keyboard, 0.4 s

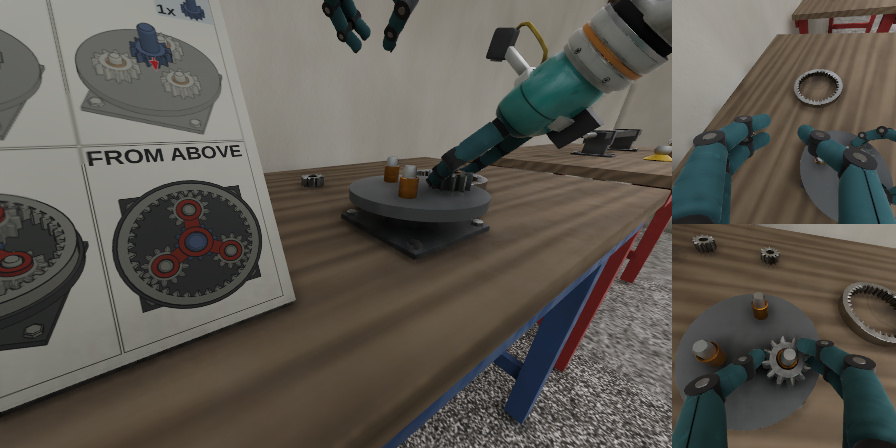R 155 58 327, -36 68 64, 79 -14 60, 41, tips 0 -30 146, 12 22 145, -12 33 147. L 50 -108 396, 30 63 72, 78 26 -56, 29, tips 0 24 145, 12 -23 146, -12 -23 147. Base. Camera 139, 0 39 92, 100 0 0

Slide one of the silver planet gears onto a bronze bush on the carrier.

R> a4 r19 w4 q1 z17 thumb 0 -6 0 index 0 11 1 middle 0 4 0 L> a86 r14 w2 k2 q5 l4 x1
